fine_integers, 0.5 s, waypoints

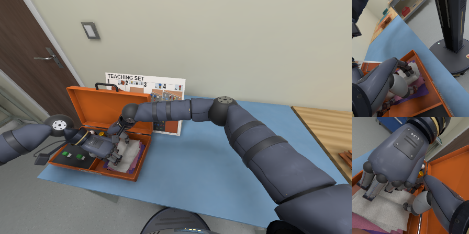R 456 242 51, 0 0 -100, 25 97 0, 35, tips 15 22 124, 24 72 125, 6 72 125, -10 41 64, -22 40 58. L 360 264 52, 0 0 -100, 22 98 0, 35, tips 15 -22 124, 24 -72 126, 6 -72 125, -10 -40 66, -22 -40 58. Base. Head -3 46. Camera 131 -4 541, 70 -4 -72, -5 -100 0
45635,24186,5124,3944,31154,7,3550,1469,2163,12446,2356,7225,12547,646,7199,12506,-1036,4128,6399,-2167,3977,5824,35960,26373,5189,3434,31189,13,3485,1493,-2192,12446,2361,-7185,12557,648,-7168,12522,-986,-4030,6579,-2168,-3977,5758,0,0,0,-510,7999

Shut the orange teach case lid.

45691,24328,5096,3951,31144,-3,4405,1479,1700,12446,2355,7640,12552,627,7589,12517,-1033,4014,6585,-2071,3875,5992,35984,26517,5099,3423,31197,6,4358,1482,-1758,12456,2350,-7609,12584,630,-7627,12546,-989,-4041,6587,-2072,-3880,5967,0,0,1,-506,8002
